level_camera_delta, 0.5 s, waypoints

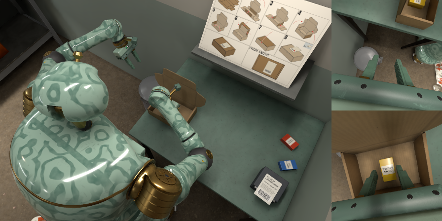R -51 966 509, 19 94 28, 83 0 -56, 45. L -230 894 732, 34 91 -22, -55 0 -83, 40. Base. Camera 1669, -7 89 45, 100 8 0

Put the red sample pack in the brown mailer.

R586469434499508500517 L500500500 B500500500
